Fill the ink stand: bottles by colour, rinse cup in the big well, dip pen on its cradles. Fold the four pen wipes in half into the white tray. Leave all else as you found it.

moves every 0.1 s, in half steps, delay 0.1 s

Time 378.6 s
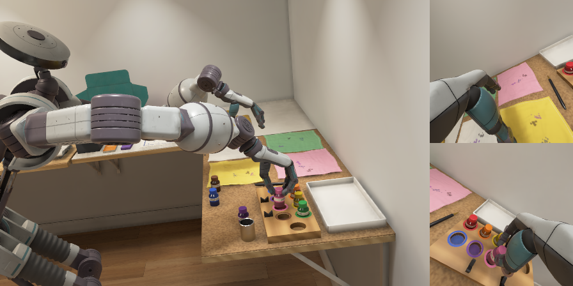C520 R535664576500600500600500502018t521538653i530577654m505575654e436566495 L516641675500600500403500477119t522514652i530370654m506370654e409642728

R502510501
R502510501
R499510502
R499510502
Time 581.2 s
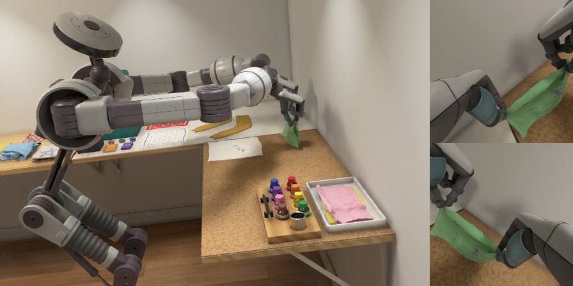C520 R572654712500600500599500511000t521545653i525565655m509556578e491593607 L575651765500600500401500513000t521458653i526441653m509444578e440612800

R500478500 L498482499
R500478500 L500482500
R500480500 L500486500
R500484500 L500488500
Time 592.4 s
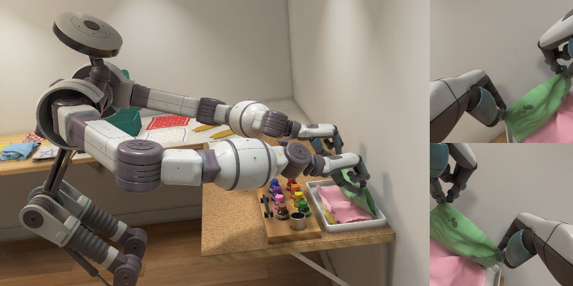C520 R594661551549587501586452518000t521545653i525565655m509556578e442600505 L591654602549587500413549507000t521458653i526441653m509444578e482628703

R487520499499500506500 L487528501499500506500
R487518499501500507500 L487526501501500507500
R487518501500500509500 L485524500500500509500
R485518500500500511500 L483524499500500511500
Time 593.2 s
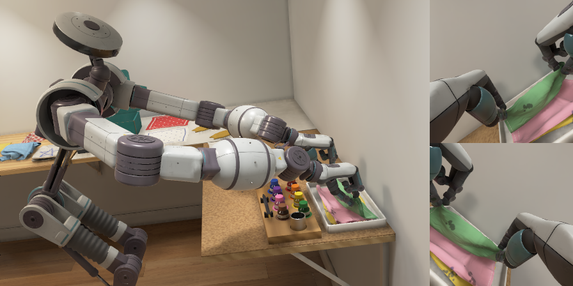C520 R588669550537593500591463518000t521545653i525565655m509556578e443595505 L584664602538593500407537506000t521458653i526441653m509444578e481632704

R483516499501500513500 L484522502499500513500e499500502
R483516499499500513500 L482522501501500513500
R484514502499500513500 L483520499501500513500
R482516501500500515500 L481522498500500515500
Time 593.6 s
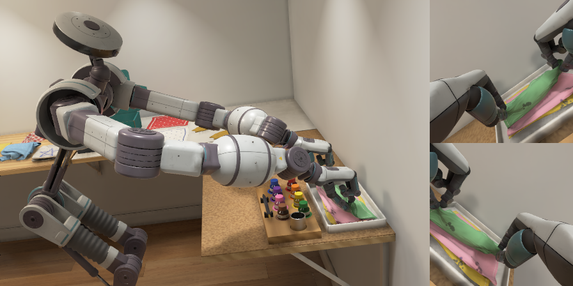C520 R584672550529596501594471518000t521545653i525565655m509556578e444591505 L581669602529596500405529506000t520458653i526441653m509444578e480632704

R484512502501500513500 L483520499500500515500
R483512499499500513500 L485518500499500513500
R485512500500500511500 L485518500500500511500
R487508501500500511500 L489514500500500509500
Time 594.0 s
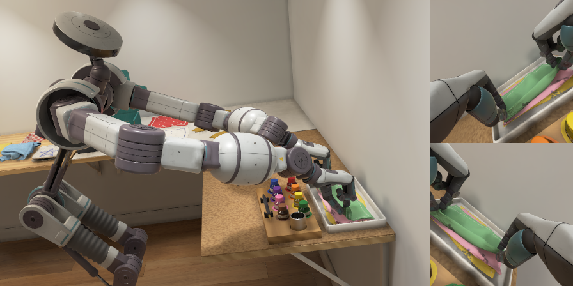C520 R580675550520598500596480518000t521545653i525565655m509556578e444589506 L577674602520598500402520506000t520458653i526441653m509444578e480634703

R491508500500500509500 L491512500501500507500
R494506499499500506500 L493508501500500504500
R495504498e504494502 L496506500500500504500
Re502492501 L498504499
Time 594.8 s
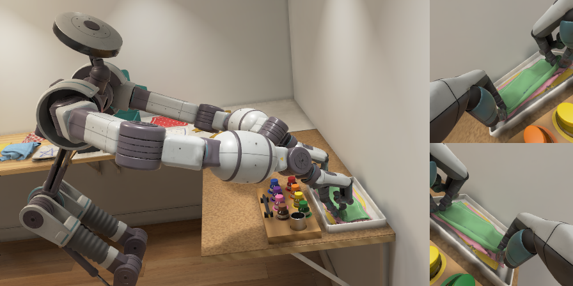C520 R578677550514599500597486518000t521545653i525565655m509556578e445587506 L574677602514599500401514506000t520458653i526441653m509444578e479635702

hold
Rt501508498i501494498m500500501 Lt502487496i502510496m500500501
Rt501500499i500503500m500499506 Lt502494498i500498500m500501506
Rt500492500i498514500m500496510 Lt501502500i497483503m500502510
Rt501489500i498518500m500499509 Lt501506500i497484501m500500508
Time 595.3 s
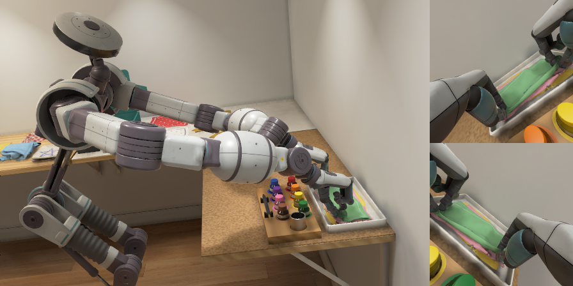C520 R578677550514599500597486518000t521545653i525567655m509555582e445587506 L574677602514599500401514506000t520456652i526439654m509445582e479635702

Rt500489500m500500508 Li497483501m500500508
Rt500494500i499507500m500500503 Li499492500m500500506
Rm500500503
Rm500500502
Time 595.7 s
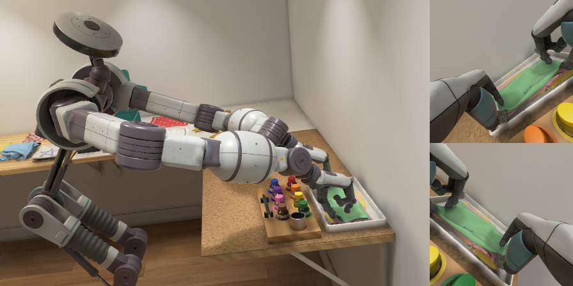C520 R578677550514599500597486518014t521534653i523583655m509554591e445587506 L574677602514599500401514506008t521462653i523421655m509446592e479635702

hold
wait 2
R499494502 L500496500
R499488502 L500490500
R498480499 L500480500
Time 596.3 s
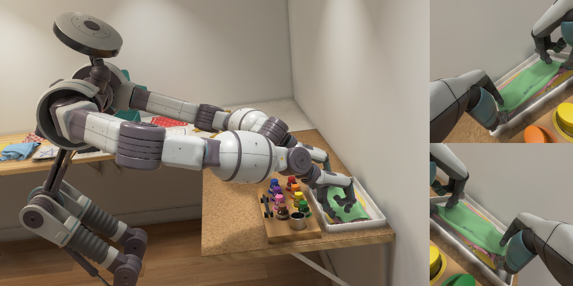C520 R578677550514599500597486518014t521533653i523583655m509554592e445587506 L574676602514599500401514506008t521463653i523421655m509446593e480635702

R498474499 L497472501
R497464501499500502500 L497464503e507480508
R496456505501500503500 L496458505499500502500
R496448509500500504500 L496448509498502504500
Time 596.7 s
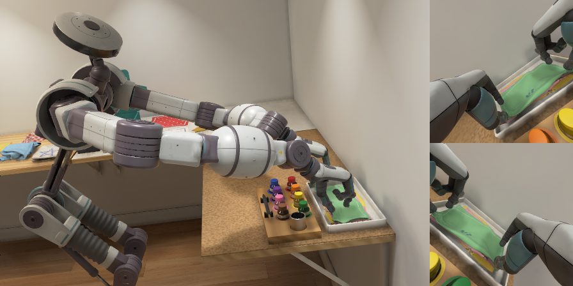C520 R577671550513599500597487518014t521533653i523583655m509554592e444585505 L573670602514599500401514506008t521463653i523421655m509446593e480633703

R493442515501502507500 L493442515499502506500
R491434525501502507500e503466503 L492436523499502506500
R487436534501504507500 L487438534500502509500
R478452554501502507500 L479452552499502506500
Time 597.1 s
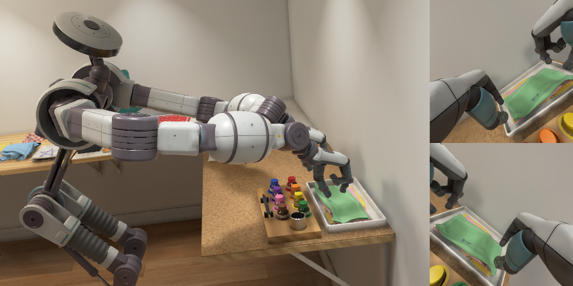C520 R575659554509600501598491517014t521533653i523583655m509554592e443581505 L572658606510599499401510507008t521463653i523421655m509446593e482628706

R467476573 L472474573499502506500e499500576
R464492585500500504500e507486508 L468492586e490510590
R462496588e511486509 L466496590e486512590
R462496588e514486513 L465500587e478516587
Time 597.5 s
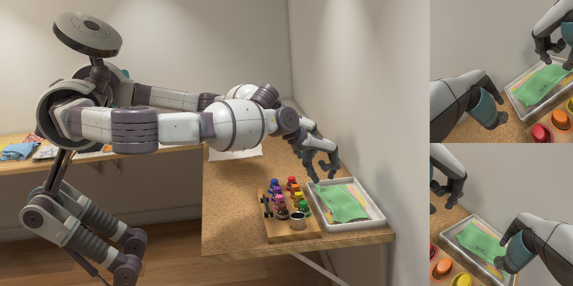C520 R569654569506600501599494516014t521533653i523583655m509554592e443577506 L566653620507600499401507509008t521463653i523421655m509446593e482627720

R459504587499500502500e516494514 L464502589501500503500e477514586
R461500586e519494517 L465502587e473510584
R461500588501500503500e522494519 L464502589e471508584
R462500588501500503500e523494521 L464502589501500503500e467508582
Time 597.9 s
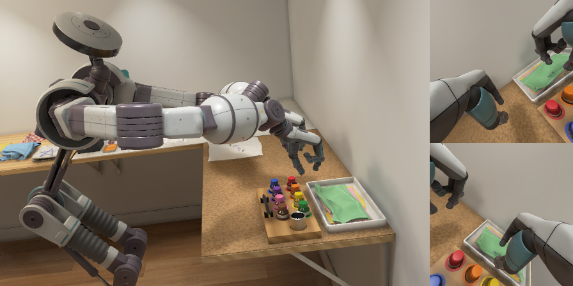C520 R561653587506600501599494516014t521533653i523583655m509554592e446575508 L558653638507600499401507509008t521463653i523421655m509446593e477630738

R461502588e526494525 L464502589500500504500e466506581
R461500588499498502500e529494528 L465502587e462504579
R461500586e531494529 L465502587e459502580
R462500588501500503500e533494534 L463502587e456500579
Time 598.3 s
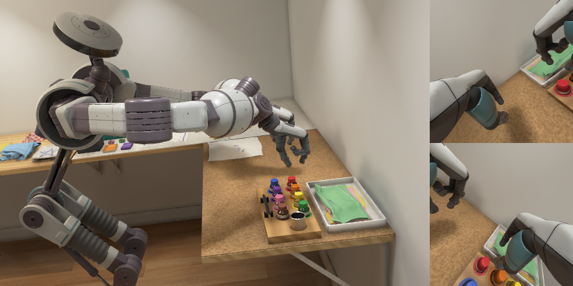C520 R553653605505600501599495516014t521533653i523583655m509554592e452573513 L551653657505600499401505509008t521463653i523421655m509446593e470631756

R461502588e536494538 L464500589501500503500e454498578
R461500588499500502500e537494541 L465498587e450494576
R461500588e538494543 L465502587e447494575
R461500588499500502500e539494546 L465500587501500503500e445490574
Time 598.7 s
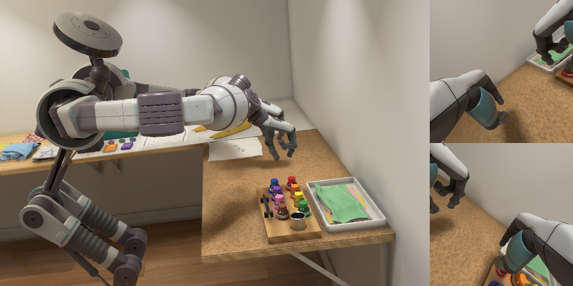C520 R545653623504600501599496516014t521533653i523583655m509554592e459572520 L543653674505600499400505509008t521463653i523421655m509446593e460631772

R461502588e539494550 L464502589e441488572
R461502588501500503500e540496553 L465502587e439486571
R461500588e540494557 L465500587498500504500e436484570
R461502588498498504500 L465500587e433482566
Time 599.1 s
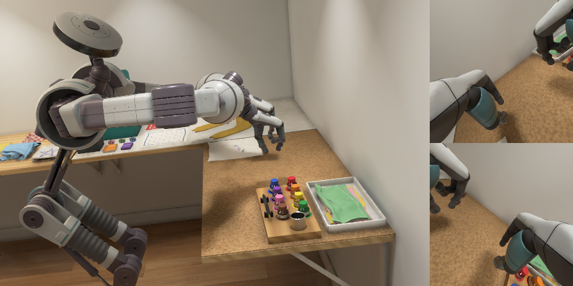C520 R537653641503600501599497515014t521533653i523583655m509554592e467571530 L536653693504600500400504509008t521463653i523421655m509446593e447629787

R461498588 L465498587e429476565
R461500588 L462502588
R461500586 L462502588501500503500
R460502585e535500573 L461502586
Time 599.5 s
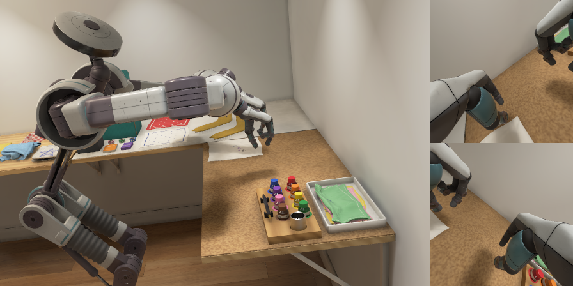C520 R530653657502600500599498516014t521533653i523583655m509554592e475570543 L530653709503600499400503509008t521463653i523421655m509446593e433625801

R457504586501500503500e534498577 L461504586
R457506586e532500576 L460504585
R457504586e530502579 L457504586
R458506584e528502583 L458506584
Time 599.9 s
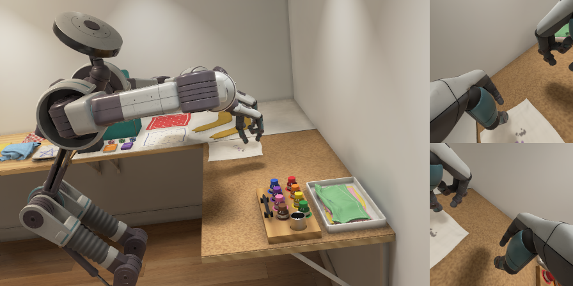C520 R521654677501600501599499516014t521533653i523583655m509554592e482570558 L520654728502600500400502509008t521463653i523421655m509446593e416618813

R459506582499500502500 L459506582499500502500
R461506577 L462504579
R463504571e515502573 L464504574
R467504564 L469504565
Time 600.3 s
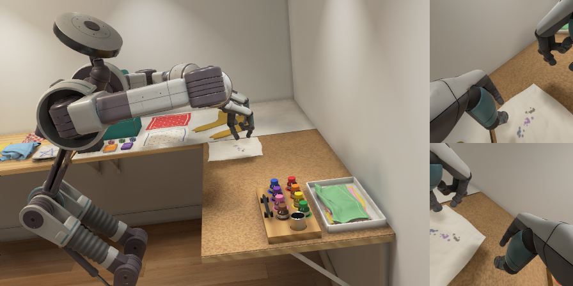C520 R513655693500600500599500516014t521533653i523583655m509554592e487571575 L512655745501600499400501509008t521463653i523421655m509446593e398608821

R472502558 L472502558
R473508549 L474506548501500503500
R478504543e505504546 L481502542
R483502534e503498537 L484502535
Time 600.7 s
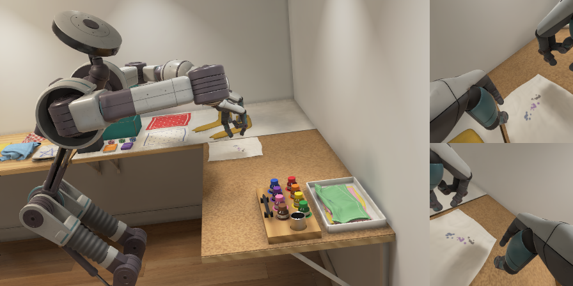C520 R507656705500600500599500516014t521533653i523583655m509554592e489572587 L506656756501600500400501509008t521463653i523421655m509446593e386597825

R486502527e502500529 L485502528
R491498520 L488498521
R492502514499500502500 L492502514
R497502507
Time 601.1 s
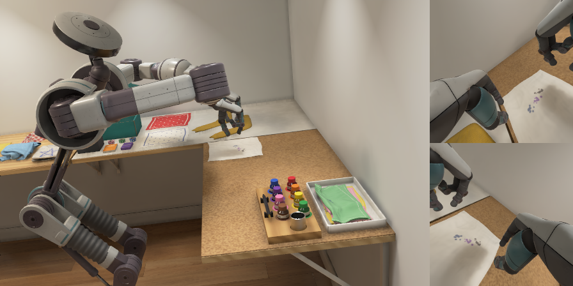C520 R504656710500600500599500516014t521533653i523583655m509554592e490572594 L504656762500600500400500509008t521463653i523421655m509446593e380593826

hold
hold
hold
R500502500t500498500i499502500 L500504500t500502501i500498500
R500506500t500494500i499506500 L500508500t500505501i499495500
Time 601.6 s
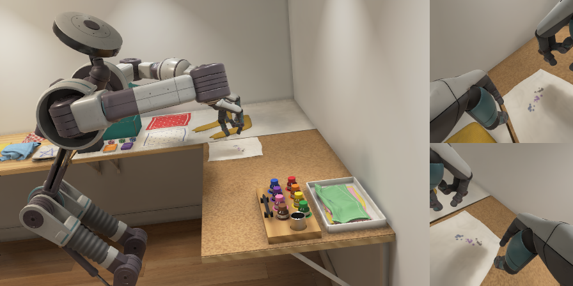C520 R504656711500600500599500516014t521533653i523583655m509554592e490573595 L503656762500600500400500509008t521463653i523421655m509446593e379592826

R500514500t500491500i499509500 L500514500t500508500i499492499
R500518500500502500500t501489500i499511500 L502518501t500511500i499490500
R502524501t500491500i499508500 L500524500500498500500t500512500i499489500
R502526501501502498500 L499528502t500510500i499490500
